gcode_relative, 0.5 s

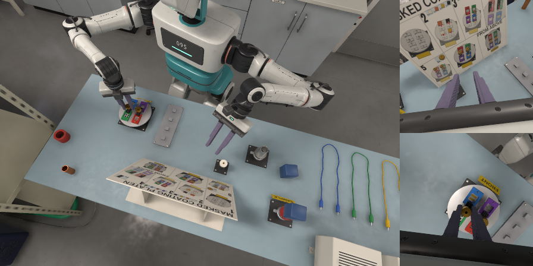R 413 -134 80, 0 0 -100, -65 76 0, 23. L 412 318 190, 57 -10 -82, -18 -98 0, 36. Base. Camera 676 382 910, -36 -18 -92, -53 85 4

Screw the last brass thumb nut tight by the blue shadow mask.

T1 G91 G1 X-0.1 Y-0.3 Z-0.1 A0.1 B0.0 C-58.9 S14.3
